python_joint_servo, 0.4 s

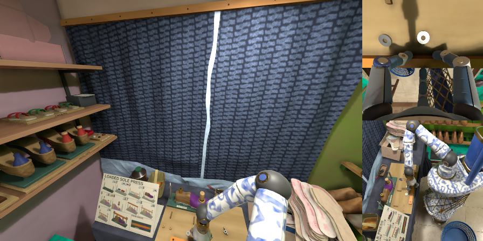R joints 56 58 49 135 88 -40 33, 356 -51 785, -1 1 -100, -82 -57 0, 43, tips 0 -32 146, 28 16 146, -20 13 141. Torso joints 570. Base. Head -13 21. Camera 29 130 1634, 91 -21 -36, -22 -97 0
arm.servo_j([0.969, 1.020, 0.847, 2.362, 1.539, -0.692, 0.585])
arm.gripper.move(0.043)
arm.move_thumb(0.000, -0.032, 0.146)
arm.move_index(0.028, 0.016, 0.146)
arm.move_middle(-0.020, 0.013, 0.141)
torso.move(0.570)
base.move(0.000, 0.000, 0.000)
head.move(-0.225, 0.370)

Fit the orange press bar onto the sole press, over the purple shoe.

arm.servo_j([0.978, 0.991, 0.863, 2.378, 1.554, -0.687, 0.584])
arm.gripper.move(0.061)
arm.move_thumb(0.000, -0.033, 0.146)
arm.move_index(0.029, 0.016, 0.146)
arm.move_middle(-0.044, 0.024, 0.151)
